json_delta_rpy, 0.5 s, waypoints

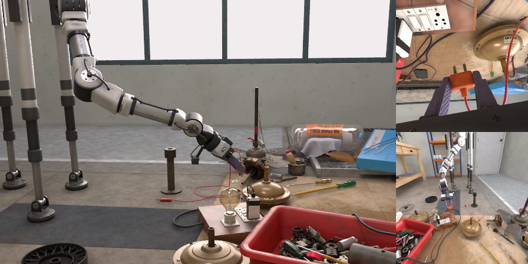R 839 -132 196, 66 24 -71, -42 90 -9, 35. Camera 870 -1581 627, -11 97 -21, 99 11 -2

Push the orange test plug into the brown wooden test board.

{"arm": {"position": {"x": 7.0, "y": -33.6, "z": -19.3}, "rotation": {"roll": 4.0, "pitch": 1.6, "yaw": -5.8}, "grip": 0.23}}
